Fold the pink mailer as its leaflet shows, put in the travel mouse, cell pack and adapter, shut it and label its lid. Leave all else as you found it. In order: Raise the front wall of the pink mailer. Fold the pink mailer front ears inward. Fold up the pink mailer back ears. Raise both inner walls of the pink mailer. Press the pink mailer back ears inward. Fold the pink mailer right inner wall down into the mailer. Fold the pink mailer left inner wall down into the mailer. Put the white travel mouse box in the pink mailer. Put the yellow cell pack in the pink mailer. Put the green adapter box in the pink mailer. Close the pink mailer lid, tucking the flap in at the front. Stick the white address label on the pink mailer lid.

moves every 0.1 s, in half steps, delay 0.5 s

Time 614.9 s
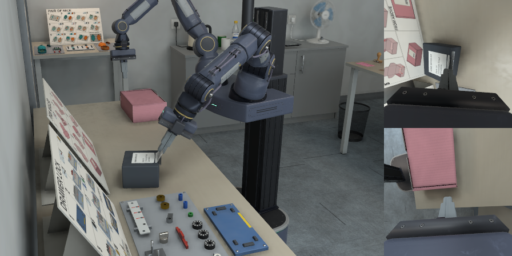C521 R423634765507598481406500465000e472530811 L476641573450587497587550505000e552564632

L473460501
L482450501
L492456502
L498470501
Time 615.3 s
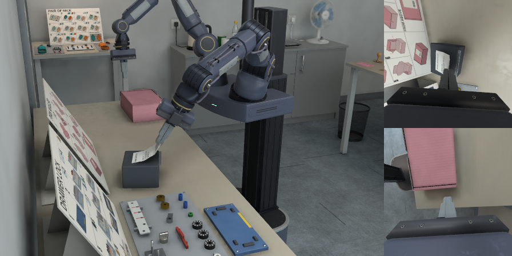C521 R423633765507598481406500465000e472530811 L474634573450587497587550505000e551562634

hold
L501498502
hold
hold
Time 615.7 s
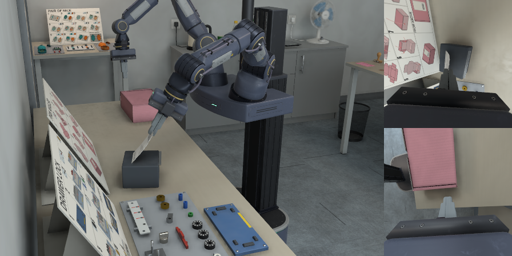C521 R423634765507598481406500465000e472530811 L468626573450587497587550505000e547562635

hold
hold
hold
L501496502
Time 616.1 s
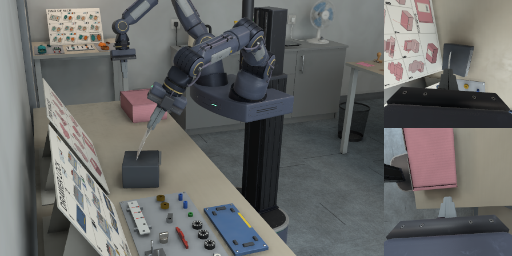C521 R423633765507598481406500465000e472530811 L468623573450587497587550505000e546562635

hold
hold
hold
hold
L502500504e503508494
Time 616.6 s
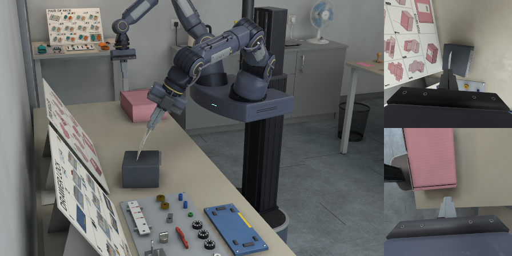C521 R423633765507598481406500465000e472530811 L468623573450587497587550505000e546561635

Le511514487
Le513516486
L501496502e512516489
L495488528e521490500
L489476563499496503500e530452518
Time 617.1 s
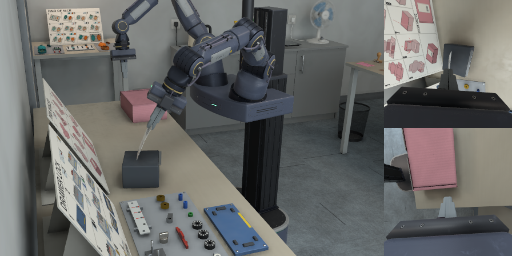C521 R423634765507598481406500465000e472530811 L468622573450587497587550505000e546561635

L484470591498494505500
L488480602498494505500
L487490605500496504500
L489496604500496504500
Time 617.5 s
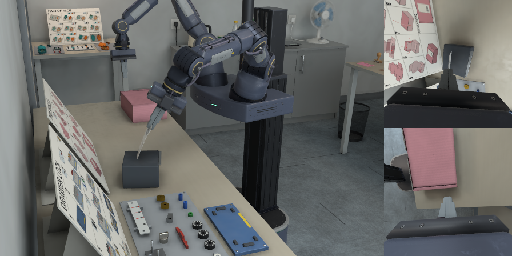C521 R423634765507598481406500465000e472530811 L468622573450587497587550505000e549564633

L488496602500496504500
L489496604498494505500
L490496606498494505500
L489496604500496504500
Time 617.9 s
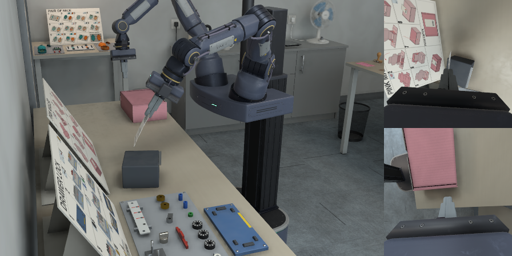C521 R423633765507598481406500465000e472530811 L464618594448585494585553508000e557549641

L487498605500496504500
L489498604500494504500
L490498606500494504500
L490498606500496504500
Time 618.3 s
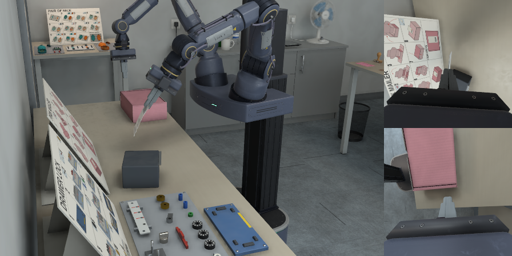C521 R423634765507598481406500465000e472530811 L462618615445583491582556511000e560538650

L489500604498496505500
L489498604498496505500
L489498604500494504500
L489498604500494504500
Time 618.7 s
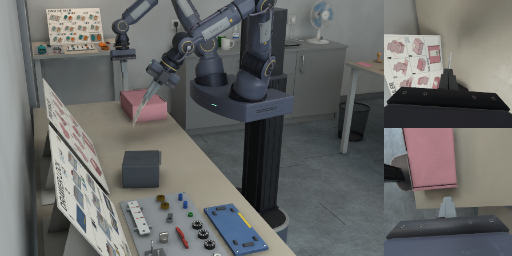C521 R423634765507598481406500465000e472530811 L459618636442581489580559514000e559531660

L489500604500494504500
L489500604500494504500
L489498604498494505500
L489498604498496505500
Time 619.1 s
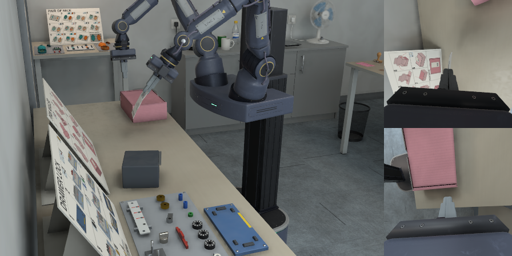C521 R423634765507598481406500465000e472530811 L457618655440579487578561515000e556526668

L488500607498496505500e474490610
L489500604500494504500e478496610
L488500602500494504500e483502603
L488500602500494504500e488508591
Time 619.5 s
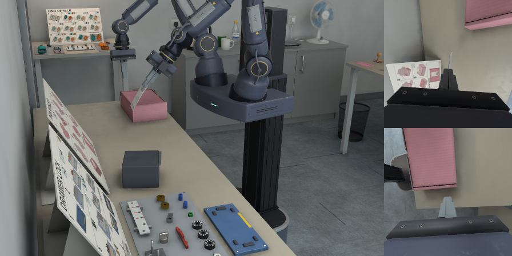C521 R423634765507598481406500465000e472530811 L454618676438577484575564518000e550521684

L487502605498494505500e490514585
L488504602498494505500e491516576
L488504602498496505500
L487506601500496504500
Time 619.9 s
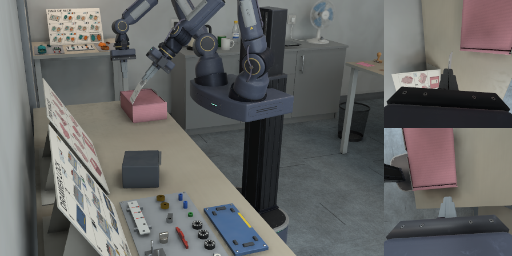C521 R423634765508598481406500465000e472530811 L451618697437575481572566520000e545519706

L484512595501496506500
L478520589500496504500
L484520566499496503500
L492510532499498503500
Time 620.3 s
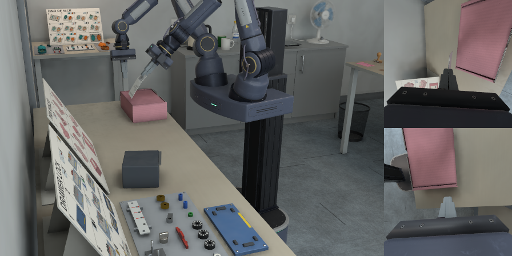C521 R423634765508598481406500465000e472530811 L448619718435572478569569522000e543521723

L500502509
L503498501
hold
hold
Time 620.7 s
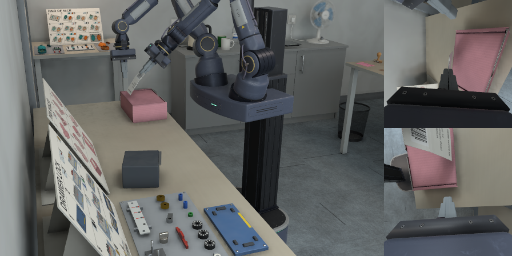C521 R423634765507598481406500465000e472530811 L444622738433570475566571524000e540526737

hold
hold
hold
L504498495
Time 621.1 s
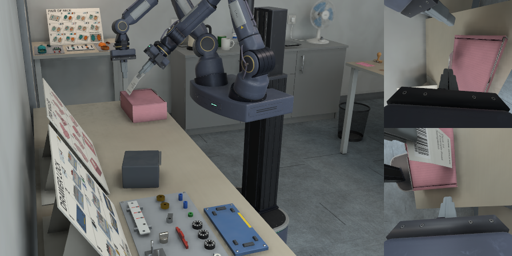C521 R423634765507598481406500465000e472530811 L443623740433570475565572524000e539528741

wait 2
L503500501
hold
L503502501
L503512501500498500500
L503522501
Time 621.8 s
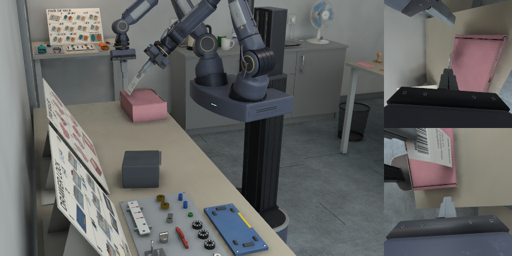C521 R423634765508598481406500465000e472530811 L443623739433570475565572524000e539528740

L503522501
R505498493 L504518500
R515498469504500503500 L513516502
R524498444509500504500 L519518506
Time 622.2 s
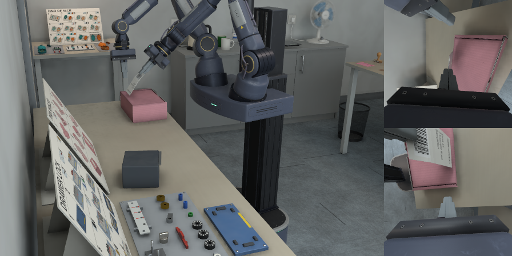C521 R423634765508598481406500465000e472530811 L443623740433570475565572524000e539528741

R529498432512500505500 L524522507
R529500432512500505500 L524526507
R527502437511500503500 L523528508e505514525
R528506435511500503500 L520528507e499512519
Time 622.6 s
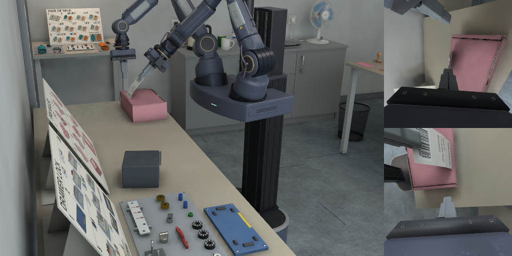C521 R423634765507598481406500465000e472530810 L444627740433570474565572525000e538531745

R525512438511500503500 L518530504e494512515
R524524444510498506500 L516530505e493514517
R519544455510498506500 L514530504e493516517
R514552472509500504500 L511524503e495514516
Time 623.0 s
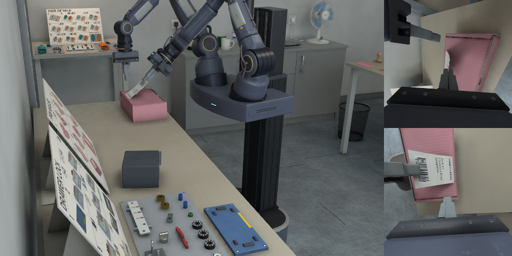C521 R427634752505599488406500465000e471530804 L447632741433570474565572525000e540533750

R507540487 L507512501
R504524495 L504502500
R503518501 L502494499
R503516501 L499492498500500500518
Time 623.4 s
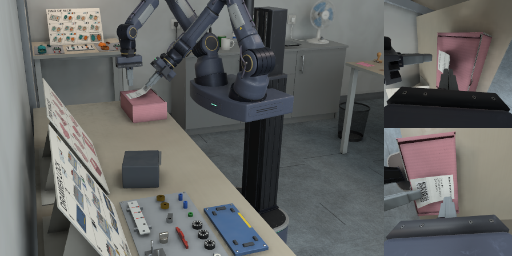C521 R433638739501600496407500464000e467532790 L451639743433570474565572525000e539537755

hold
hold
hold
hold
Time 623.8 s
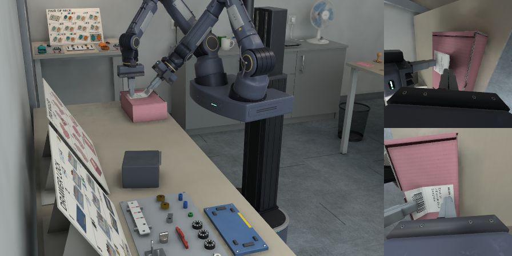C521 R434645736500600500407500464000e464534786 L452642743433570474565572525000e539538757

L502498499
Le496496493
Le483488473
Le469482451
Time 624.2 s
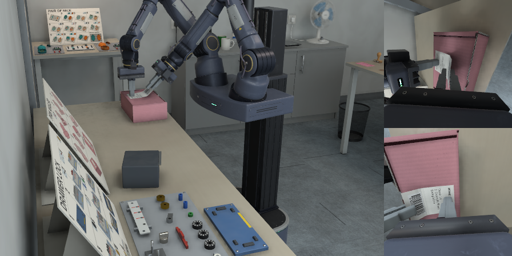C521 R434647736500600500407500464000e464535786 L451641743433570474565572525018e538538755

Le460482440
L502500499e458484436
Le457490434
Le455494431
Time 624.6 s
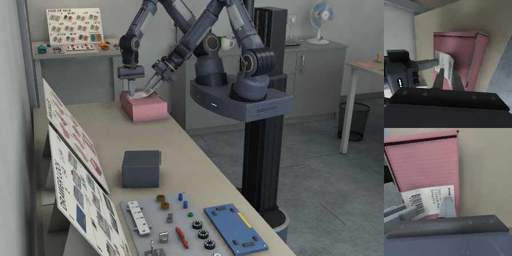C521 R434647736500600500407500464000e464535786 L451641743433570474565572525018e538537755

Le456498433
Le456502433
Le457508434
L505498502e465510444
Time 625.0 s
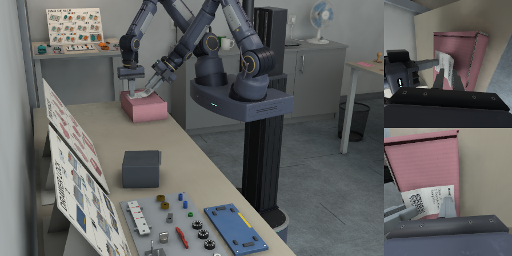C521 R434647736500600500407500464000e464535786 L451641743433570474565572525018e531534744

L514498504e485504472
L523498508
L529498511
L534500511503502501500
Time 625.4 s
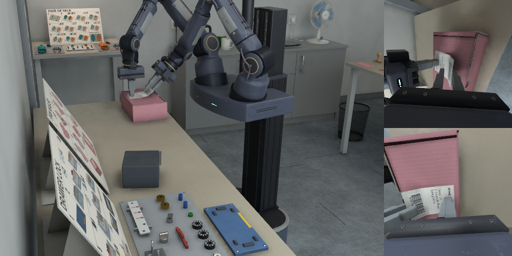C521 R434647736500600500407500464000e464535786 L451641743433570474565572525018e519534727

L547504515508508502500
L556510519515514506500
L557524517517518507500
L545538507517518507500
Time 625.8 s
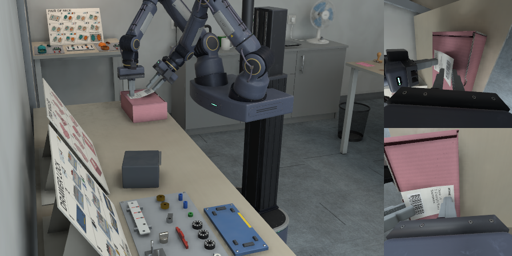C521 R434647736500600500407500464000e464535786 L454641744433570474565572525018e518534724

L526552497515518506500
L509558491515518506500
L496564489516518505500
L491552491515516506500
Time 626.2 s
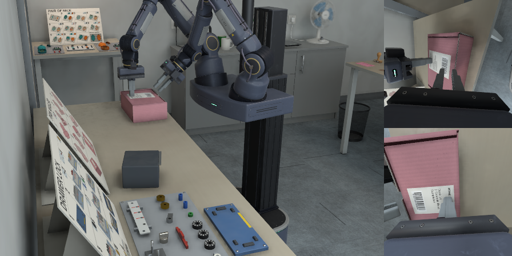C521 R434647736500600500407500464000e464535786 L462642747430569481565572525018e520533725

L494530494509510504500
hold
hold
hold
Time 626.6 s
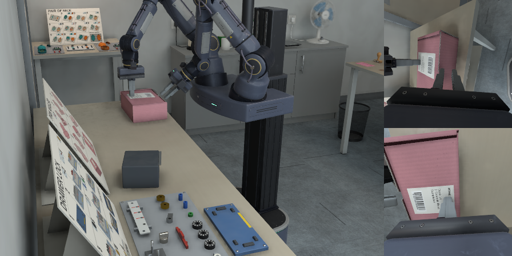C521 R434647736500600500407500464000e464535786 L467653747426567500565572525018e509541721

hold
hold
L500498500
hold
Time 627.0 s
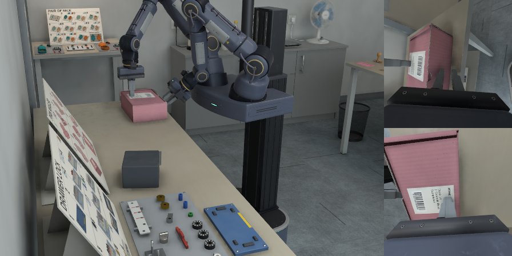C521 R433647736500600500407500464000e464535786 L466659746425565508565572525018e504546717

hold
R508506502
R522504506
R535504513
R545504516
R545502516
R543502515
R543502515
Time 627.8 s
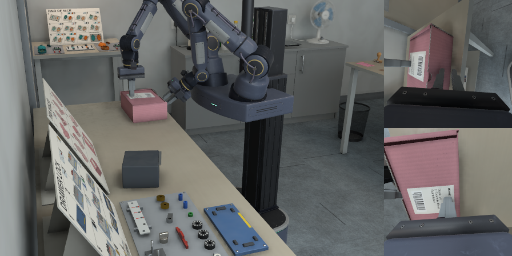C521 R434647736499600499407499464000e464534786 L466659746425566508565572525018e504546717

R540502515
R543502515
R539502513
R540502515
